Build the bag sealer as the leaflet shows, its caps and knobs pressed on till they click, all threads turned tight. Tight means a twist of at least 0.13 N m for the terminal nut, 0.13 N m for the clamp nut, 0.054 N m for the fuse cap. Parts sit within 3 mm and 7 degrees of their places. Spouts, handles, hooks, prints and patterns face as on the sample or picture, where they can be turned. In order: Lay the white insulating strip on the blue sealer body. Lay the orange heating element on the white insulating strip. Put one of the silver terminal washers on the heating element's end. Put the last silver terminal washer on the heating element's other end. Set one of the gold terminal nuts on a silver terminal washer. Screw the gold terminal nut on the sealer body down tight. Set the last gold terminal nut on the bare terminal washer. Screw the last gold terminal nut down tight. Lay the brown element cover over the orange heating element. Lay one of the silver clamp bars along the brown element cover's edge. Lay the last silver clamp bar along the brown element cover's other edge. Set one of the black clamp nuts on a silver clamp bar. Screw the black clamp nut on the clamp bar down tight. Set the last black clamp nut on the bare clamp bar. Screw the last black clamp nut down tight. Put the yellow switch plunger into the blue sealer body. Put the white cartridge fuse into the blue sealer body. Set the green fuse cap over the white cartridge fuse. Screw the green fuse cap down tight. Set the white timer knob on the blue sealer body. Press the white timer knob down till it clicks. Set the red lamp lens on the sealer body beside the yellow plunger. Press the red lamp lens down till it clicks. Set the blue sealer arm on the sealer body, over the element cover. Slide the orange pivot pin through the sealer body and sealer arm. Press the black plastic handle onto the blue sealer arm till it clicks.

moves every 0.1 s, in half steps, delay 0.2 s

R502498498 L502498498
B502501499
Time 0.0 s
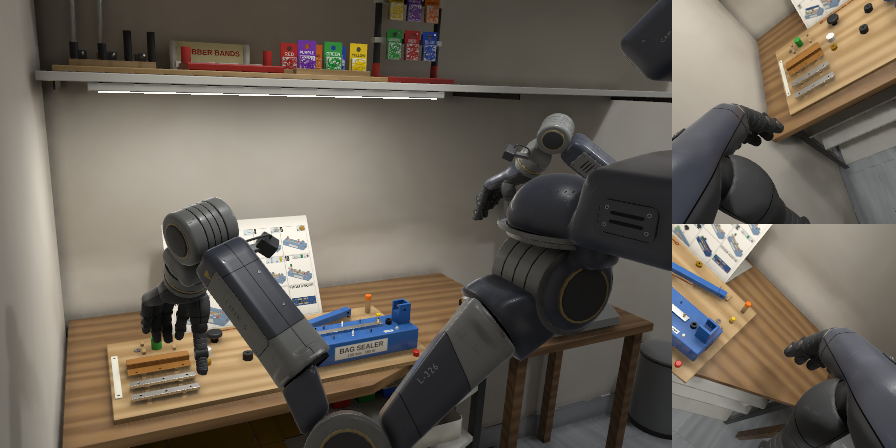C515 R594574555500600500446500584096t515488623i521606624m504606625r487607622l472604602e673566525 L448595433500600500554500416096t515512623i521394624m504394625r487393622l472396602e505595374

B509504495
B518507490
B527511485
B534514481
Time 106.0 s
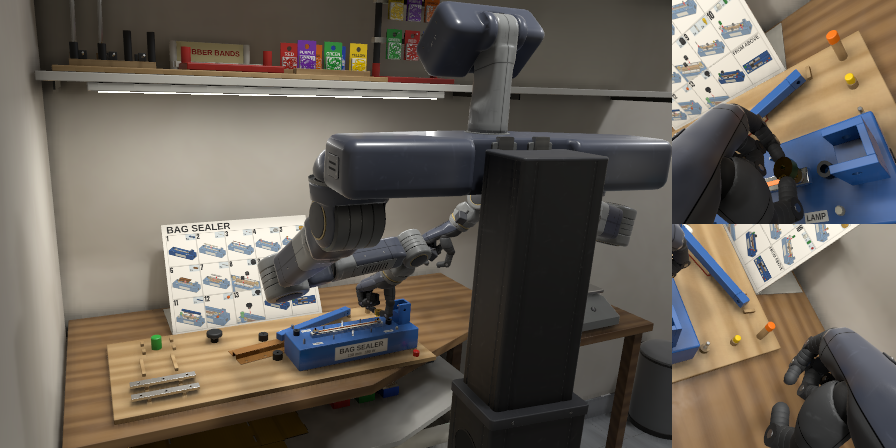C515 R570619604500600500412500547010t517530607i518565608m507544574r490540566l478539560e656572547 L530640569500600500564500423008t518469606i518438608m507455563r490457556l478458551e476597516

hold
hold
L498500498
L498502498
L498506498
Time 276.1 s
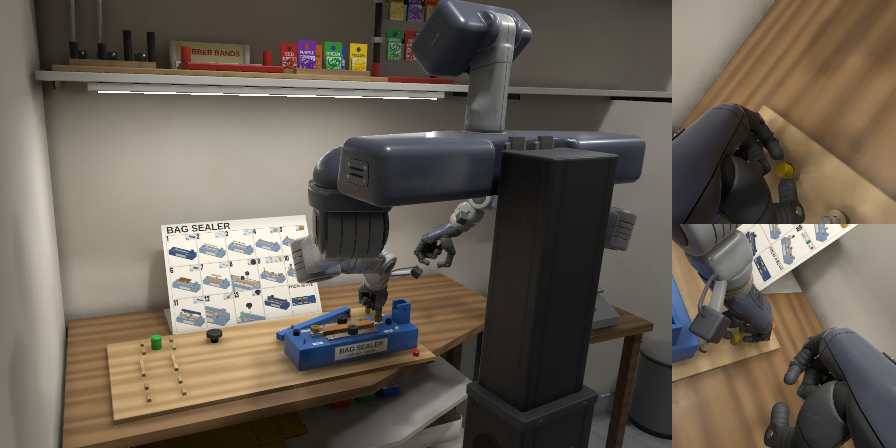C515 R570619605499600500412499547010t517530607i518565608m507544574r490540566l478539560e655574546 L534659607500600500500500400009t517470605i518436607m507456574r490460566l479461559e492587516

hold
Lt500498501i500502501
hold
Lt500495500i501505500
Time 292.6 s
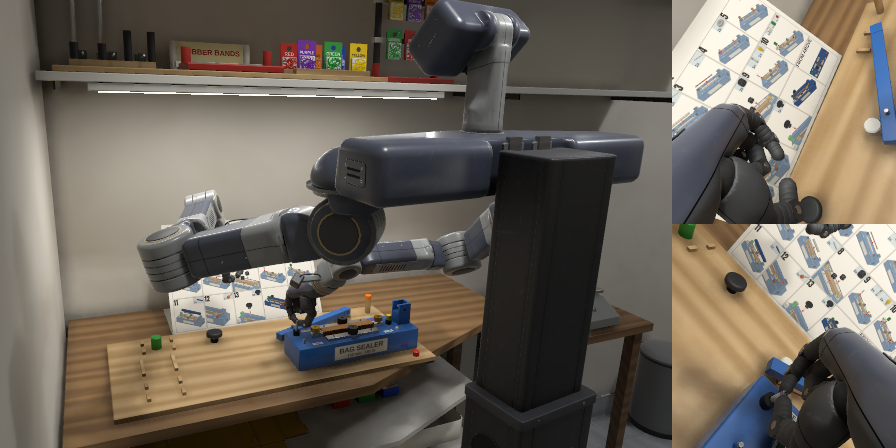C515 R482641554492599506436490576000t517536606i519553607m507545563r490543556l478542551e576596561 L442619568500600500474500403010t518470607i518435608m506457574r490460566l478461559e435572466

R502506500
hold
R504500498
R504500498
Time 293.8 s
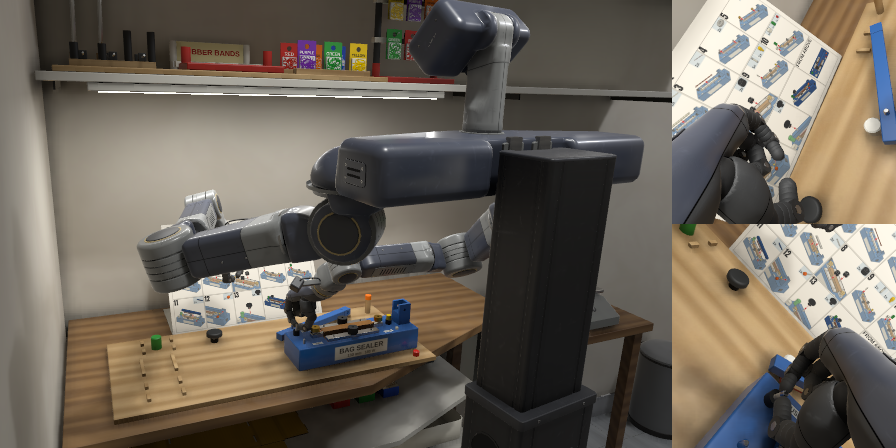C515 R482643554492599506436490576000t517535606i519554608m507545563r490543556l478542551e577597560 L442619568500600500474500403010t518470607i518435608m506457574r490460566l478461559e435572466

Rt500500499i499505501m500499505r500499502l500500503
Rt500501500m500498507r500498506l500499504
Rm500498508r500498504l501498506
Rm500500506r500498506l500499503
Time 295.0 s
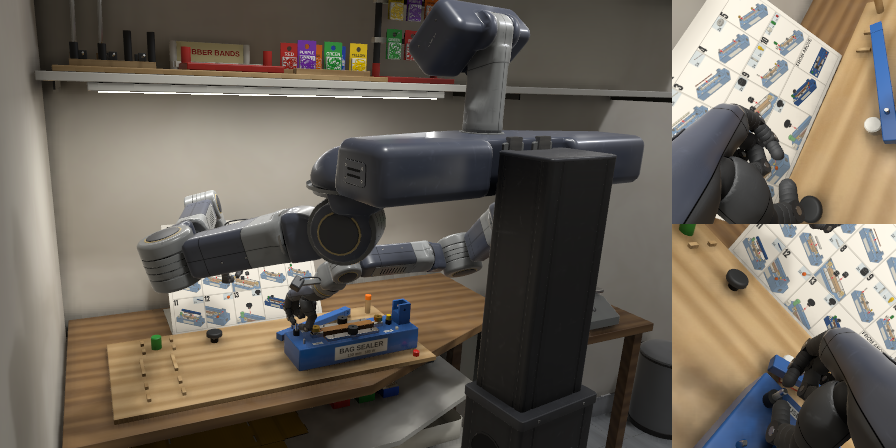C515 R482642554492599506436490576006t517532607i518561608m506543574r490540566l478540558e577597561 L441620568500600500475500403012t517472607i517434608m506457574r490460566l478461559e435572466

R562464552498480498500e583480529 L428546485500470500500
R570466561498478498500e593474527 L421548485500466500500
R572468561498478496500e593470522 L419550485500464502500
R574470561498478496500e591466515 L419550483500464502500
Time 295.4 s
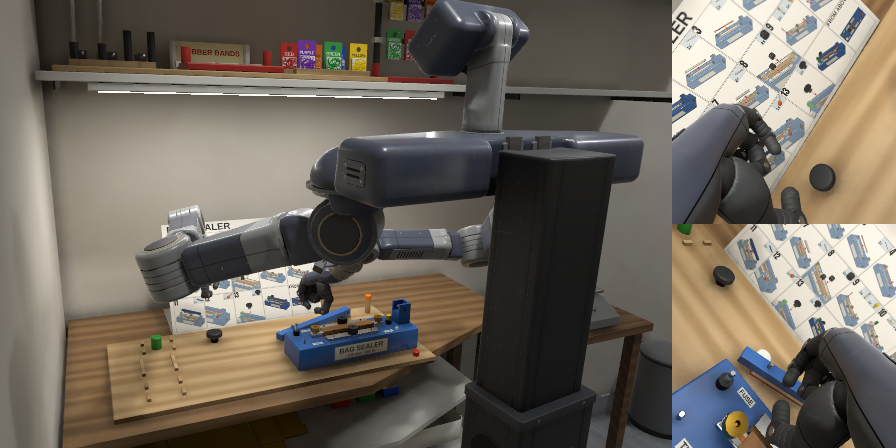C515 R492635564493600504427492568006t517532607i518561608m507543574r490540566l479539559e589592566 L426629565501600500495500400021t517478607i517428607m506457574r490460566l478461559e435575463

R572470563498478496500e588464509 L421550483500466502500
R572470563498478496500e582458505 L425548485500468502500
R572470563500478496500e576456501 L432544487500470502500
R574472563500476496500e570460495 L442538488502476502500
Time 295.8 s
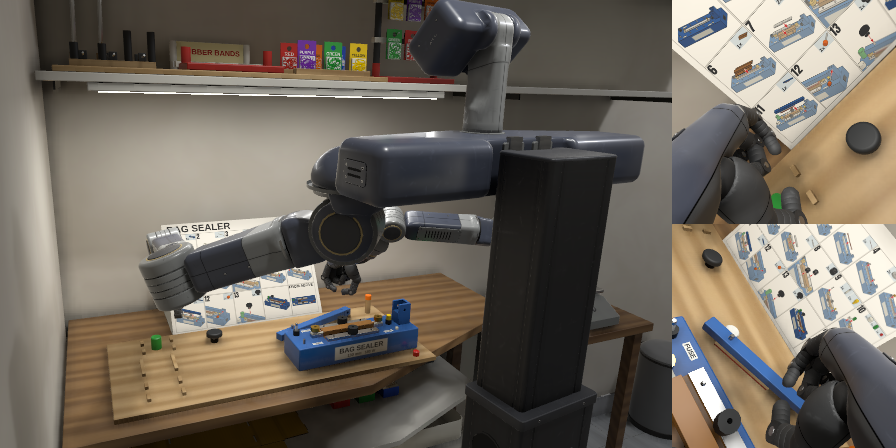C515 R508628577495600502416495554006t517532607i518561608m507543574r490540566l479539559e609585570 L408640562501600500522499402021t517479607i517428607m506457574r490460566l478461559e436578462

R572474561498476496500e560464492 L456532490502480500500
R568476557498480496500e550472490 L470524493500484500500
R562478550500482498500e536480489 L482516495500490502500
R552482544500482498500e522486493 L492508496
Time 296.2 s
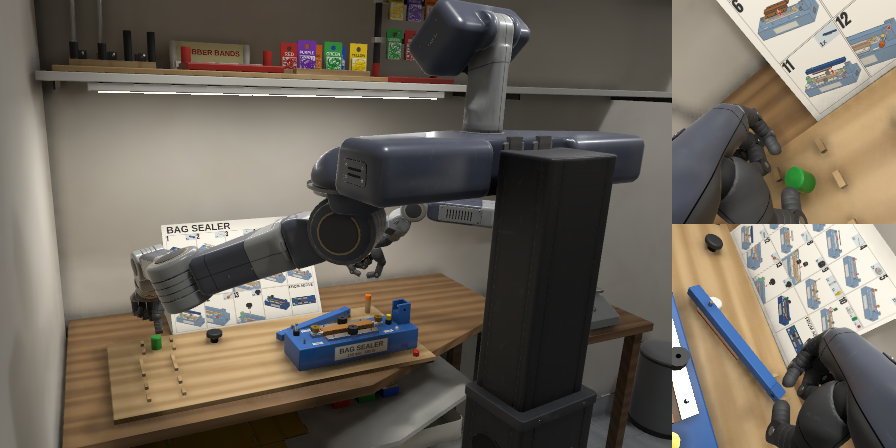C515 R524622592498600500408498539006t517532607i518561608m507543574r490540566l479539559e625576569 L395649559501600500539500408021t517479607i517428607m506457574r490460566l478461559e438581466

R543488536500486498500e514492495
R531494523500490498500
R521498515500494498500
R510500506
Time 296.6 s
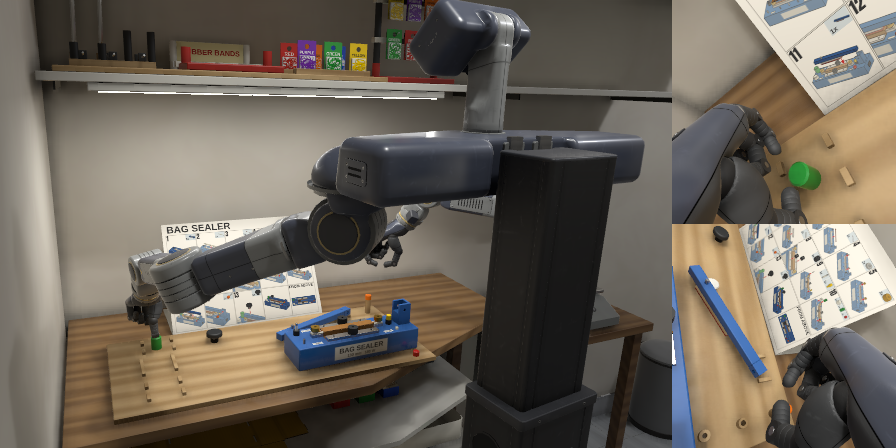C515 R535619601499600500404499528006t517532607i518561608m507543574r490540566l479539559e632573566 L394651559500600500542500409021t517479607i517428607m506457574r490460566l478461559e439582468

R502500500500498500500
R500500498
hold
hold
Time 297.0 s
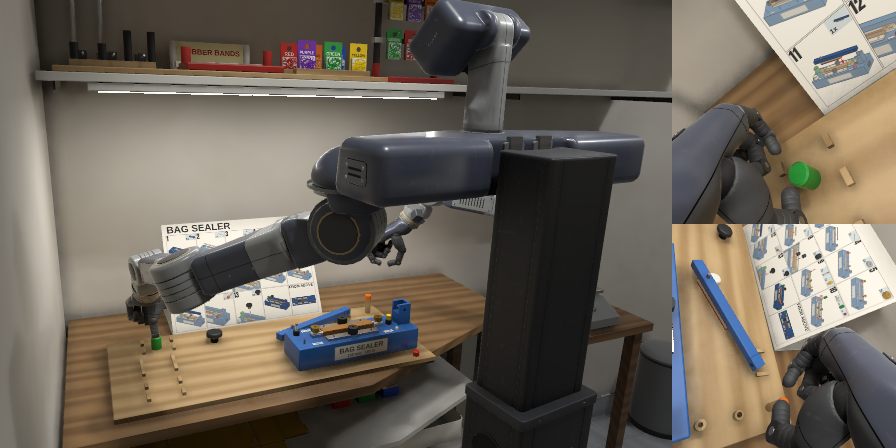C515 R537619603500600500403500526006t517532607i518561608m507543574r490540566l479539559e633573566 L394651559500600500542500409021t517479607i517428607m506457574r490460566l478461559e439582467

hold
L504498500
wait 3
L504512498500498500500
L506526496
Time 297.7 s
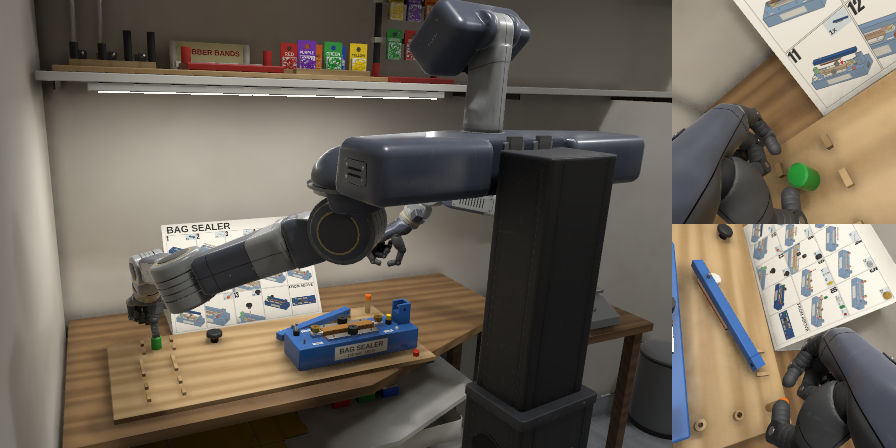C515 R537619603500600500403500526006t517532607i518561608m507543574r490540566l479539559e633573566 L394651559500600500542500409021t517479607i517428607m506457574r490460566l478461559e439582468

L506528496
L502520498
L502512498
hold
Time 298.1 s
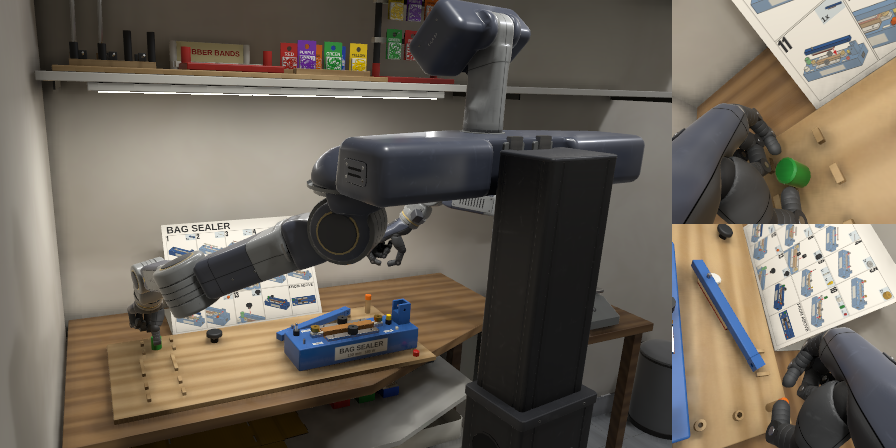C515 R537619603500600500403500526006t517532607i518561608m507543574r490540566l479539559e633573566 L394656559500600500543500409021t517479607i517428607m506457574r490460566l478461559e440584468

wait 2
Lt500495499i500505500
hold
Lt500495500
Li500505500
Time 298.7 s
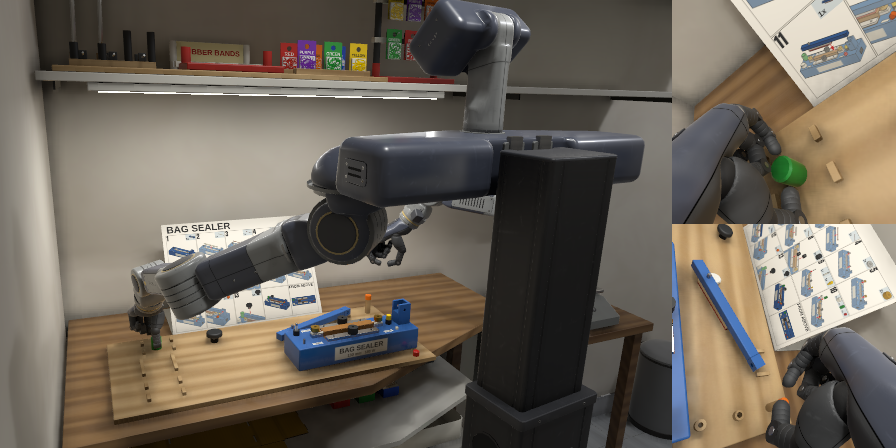C515 R537619603500600500403500526006t517532607i518561608m507543574r490540566l479539559e633573566 L394657559500600500543500410020t517478607i517429607m506457574r490460566l478461559e441585469

hold
Lt501498500i501505500
Lt501500500i500501500
Lt500499499i500503499m500500499r500500499
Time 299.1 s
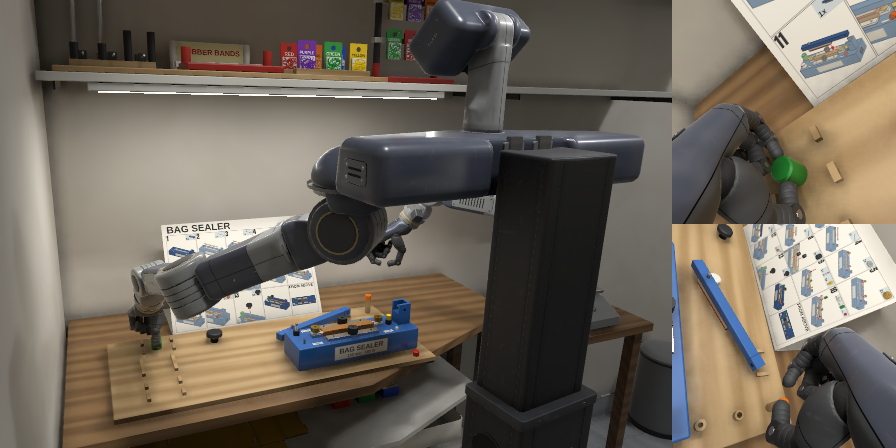C515 R537619603500600500403500526006t517532607i518561608m507543574r490540566l479539559e633573566 L394657559500600500543500410013t517473607i517435608m506457574r490460566l478461559e441585469

Lt500496498i501505497m501500497r500500497l501500498
Lt500493497i501507496
L502496498i501506497m500500497r500500497l501499497
L502494498t500493498i501508498m500500497r500500497
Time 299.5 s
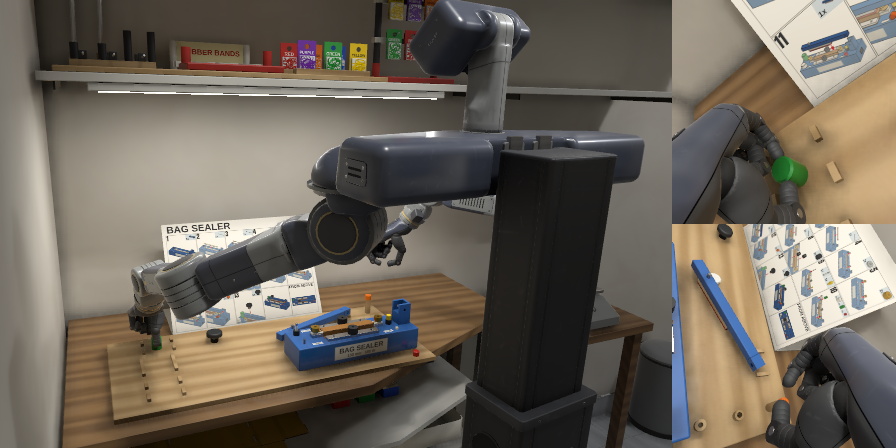C515 R537619603500600500403500526006t517532607i518561608m507543574r490540566l479539559e633573566 L394657559500600500543500409011t517473606i518436608m506457573r490460565l478461559e441585469

L510488498m500500497l501500498
L524476497i501508497m500500497r500500497l500500498
L546468494m500500497l500500498
L572464493e484482459
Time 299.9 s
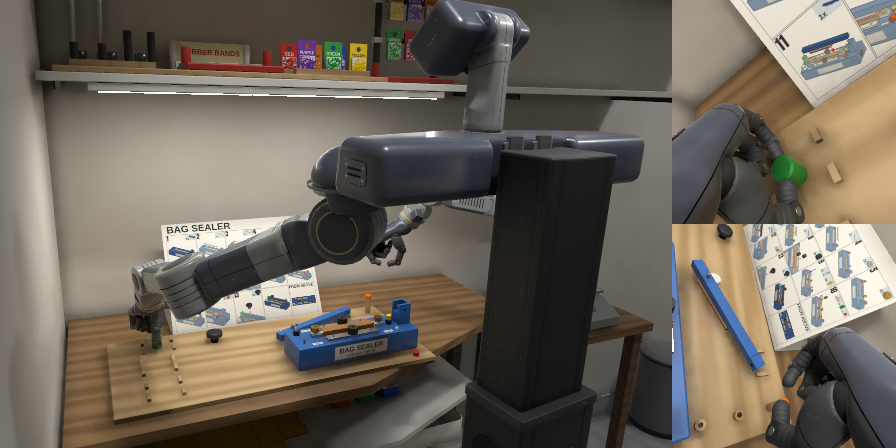C515 R537619603500600500403500526006t517532607i518561608m507543574r490540566l479539559e633573566 L395656559500600500543500409010t517471606i518437608m506457569r490460561l479460556e440584468

L590464491m500500497r500499497l500499498
L596464492
L598466492
L598468492m500499498r500499499l500499498
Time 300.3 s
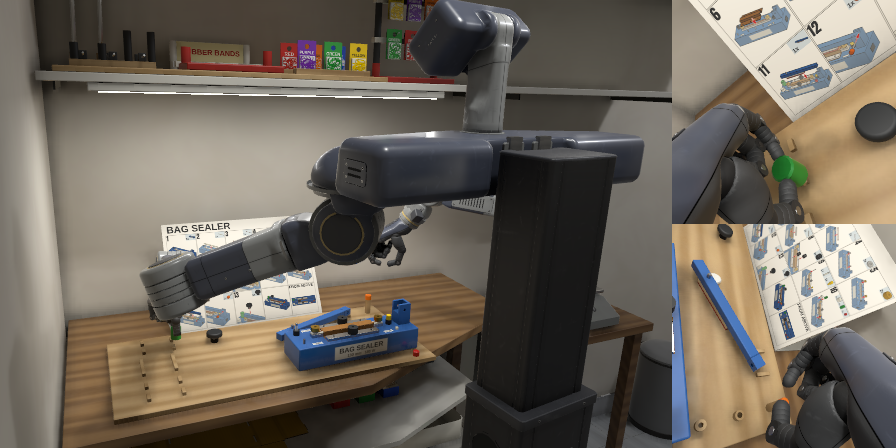C515 R537619603500600500403500526006t517532607i518561608m507543574r490540566l479539559e633573566 L409649558499600500543500409010t517471607i518436608m506457566r490460559l479460553e437581459

L598470492e498498492
L596470492e498496500
L596470492m500499499r499499499e502502506
L598472492e503506514
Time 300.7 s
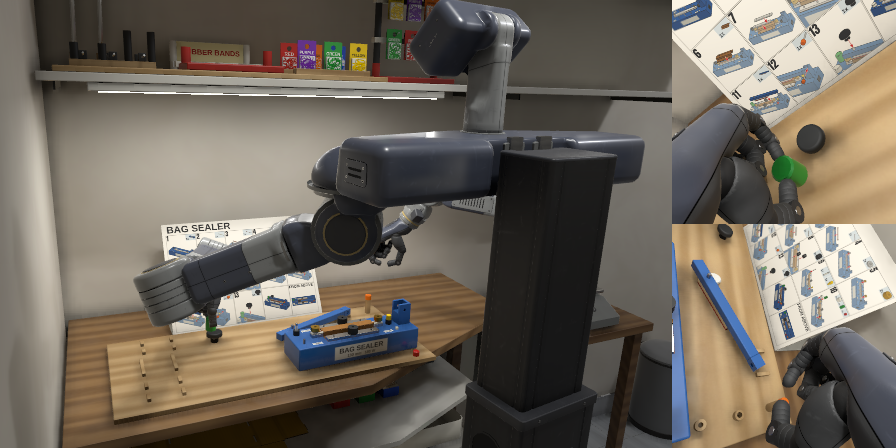C515 R537619603500600500403500526006t517532607i518561608m507543574r490540566l479539559e633573566 L431642556499600500543500410010t517471607i518436608m506456563r490459557l478458551e437581454

L600474492e505508522
L598476492e505508528
L596478494e507508534
L590482493e509510538
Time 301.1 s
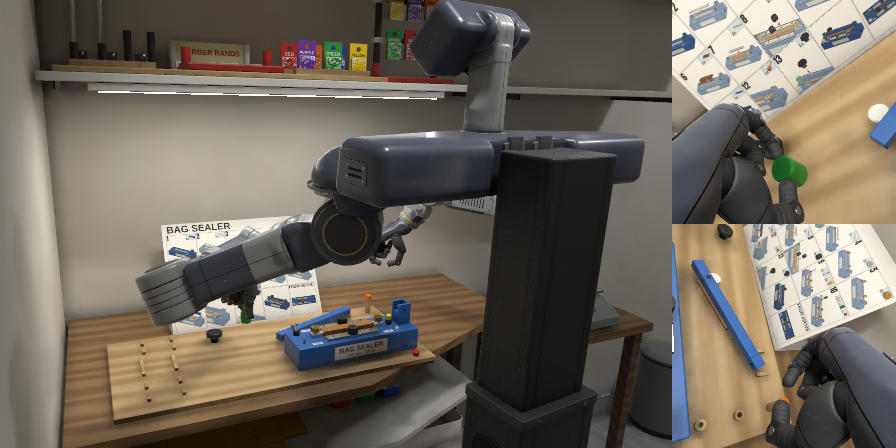C515 R537619603500600500403500526006t517532607i518561608m507543574r490540566l479539559e633573566 L453636555500600500543500410011t517471607i518436608m506455562r490458556l478458551e437582456

L578488493e511510538
L566496492e511510534
L550504494
L532512495
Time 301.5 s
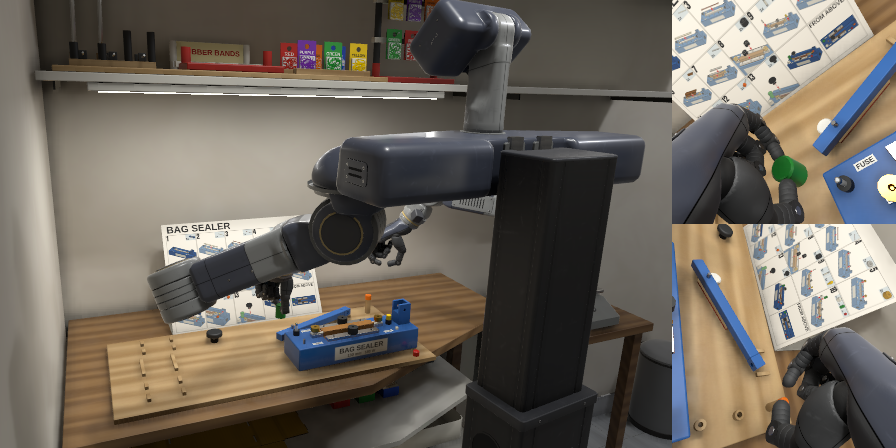C515 R537619603500600500403500526006t517532607i518561608m507543574r490540566l479539559e633573566 L472632554500600500543500410011t517471607i518436608m506455562r490458556l478458551e439585464

L516510497
hold
L500500498
hold
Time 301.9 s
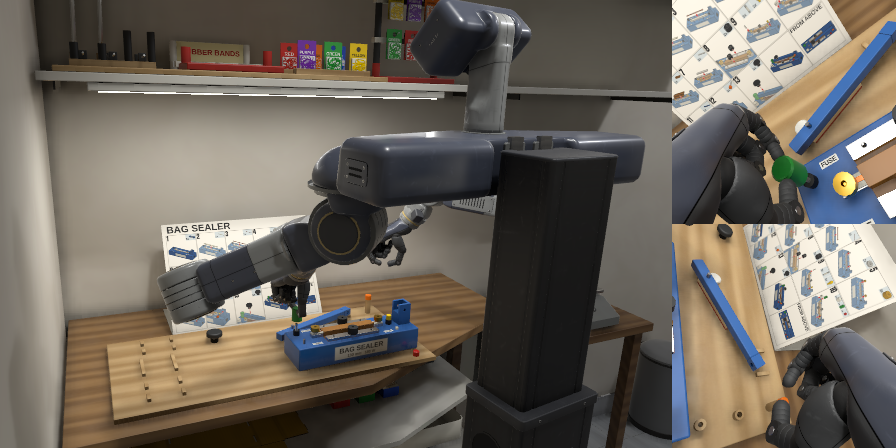C515 R537619603500600500403500526006t517532607i518561608m507543574r490540566l479539559e633573566 L480633553500600500543500410011t517471607i518436608m506455562r490458556l478458551e441587467

hold
hold
hold
L498500498
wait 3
L500510496502500496500
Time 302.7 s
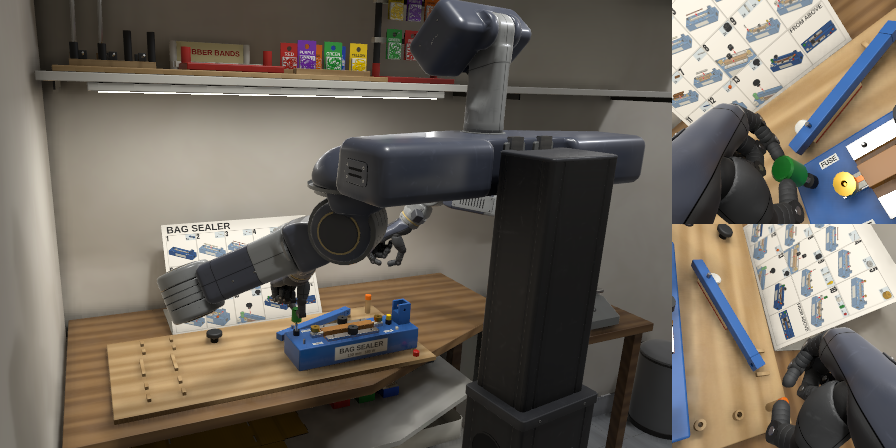C515 R537619603500600500403500526006t517532607i518561608m507543574r490540566l479539559e633573566 L480634553500600500543500410011t517471607i518436608m506455562r490458556l478458551e441587467

L498520494504500492500
L498524494502500494500
L500520496
L500512498
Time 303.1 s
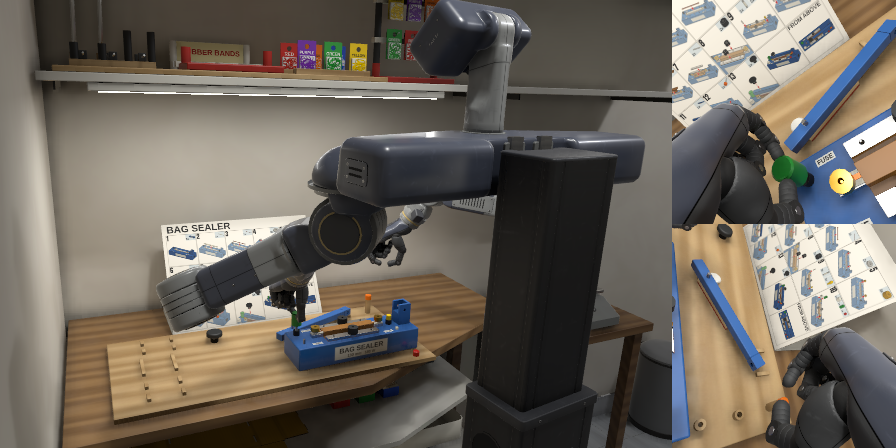C515 R537619603500600500403500526006t517532607i518561608m507543574r490540566l479539559e633573566 L480637552503600501543500409011t517471607i518436608m506455562r490458556l478458551e442589464

hold
hold
hold
L502500498502500498500
L502500498504500498500
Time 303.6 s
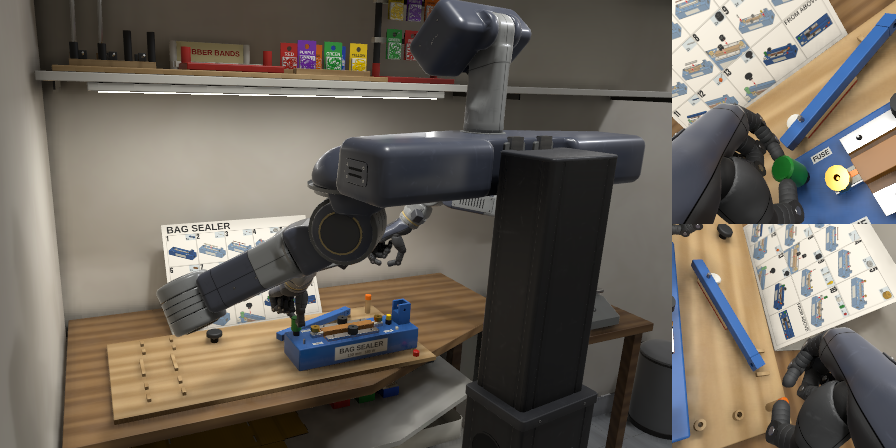C515 R537619603500600500403500526006t517532607i518561608m507543574r490540566l479539559e633573566 L480639552504600501543500409011t517471607i518436608m506455562r490458556l478458551e442590463

L500504498
L500506498
L500508498i502509495r500499500
L500506498
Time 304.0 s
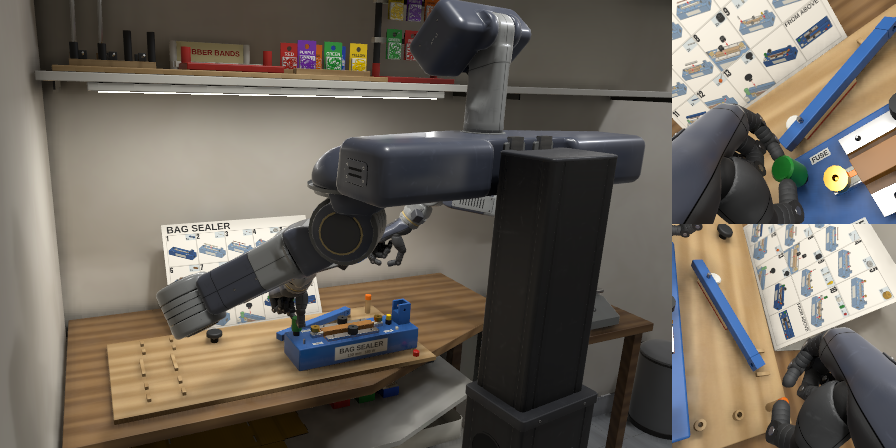C515 R537619603500600500403500526006t517532607i518561608m507543574r490540566l479539559e633573566 L480640553505600503542501409011t517471607i518436608m506455562r490458556l478458551e443591462

hold
L500500498
hold
hold
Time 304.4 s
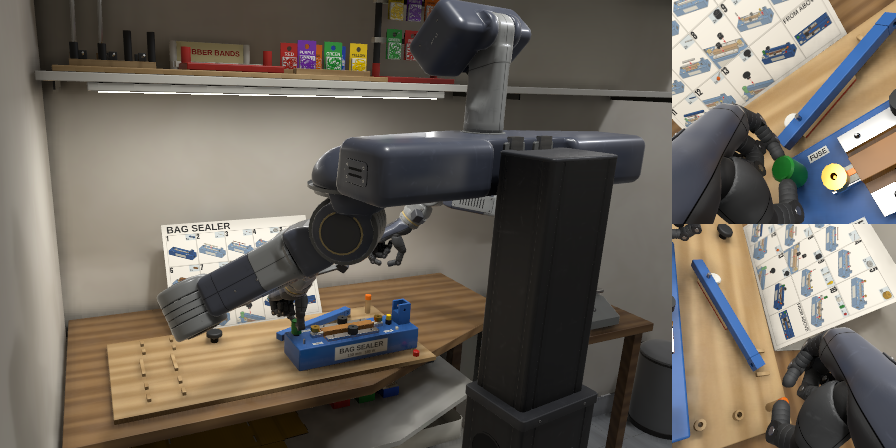C515 R537619603500600500403500526006t517532607i518561608m507543574r490540566l479539559e633573566 L480641553505600503543501410011t517471607i518437608m506455562r490457556l478458551e443592462

Lt500497499i500505498
Lt500501500i500501500
Lt500502500i500499500
Lt500503500i500497500
Lt500504500i500496499
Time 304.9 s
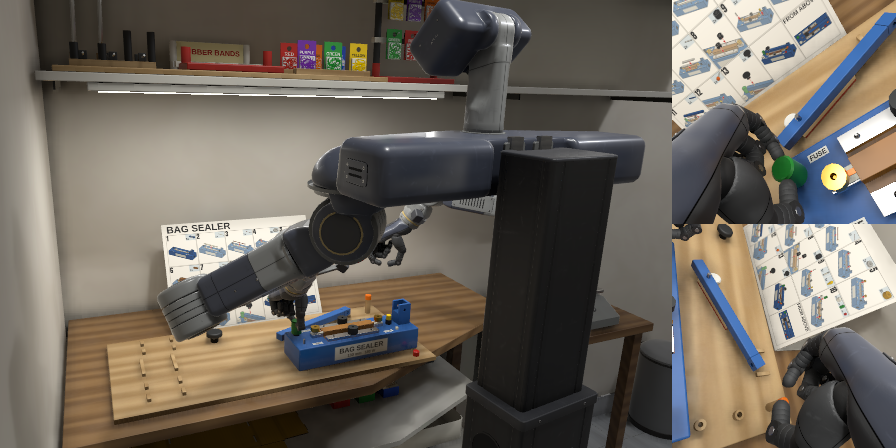C515 R537619603500600500403500526006t517532607i518561608m507543574r490540566l479539559e633573566 L480641553505600503543501409012t517472607i518436608m506455562r490457556l478458551e443592462

hold
Lt500501500m500501503r500501502l500501502
Lm500502507r501503504l500501503
Lm500501509r500502506l501503504
